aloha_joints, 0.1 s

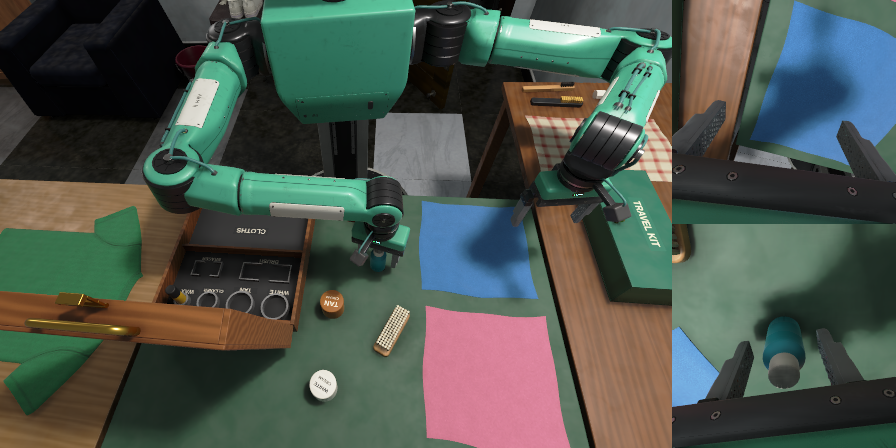R joints 90 11 -97 96 -91 83 -71, 518 62 40, 0 0 -100, -39 -92 0, 63. L joints 89 70 -78 112 94 -100 41, 512 395 151, -1 0 -100, 0 -100 0, 110. Torso joints 519. Base. Camera 908 -3 767, -56 -3 -83, 3 100 -6
[1.546, 1.228, -1.369, 1.949, 1.633, -1.743, 0.724, 1.00, 1.563, 0.187, -1.687, 1.681, -1.596, 1.454, -1.245, 0.57, 0.519, 0.000, 0.000, 0.000]

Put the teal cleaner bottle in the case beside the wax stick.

[1.546, 1.228, -1.369, 1.949, 1.633, -1.743, 0.724, 1.00, 1.565, 0.187, -1.686, 1.680, -1.594, 1.456, -1.247, 0.28, 0.519, 0.000, 0.000, 0.000]
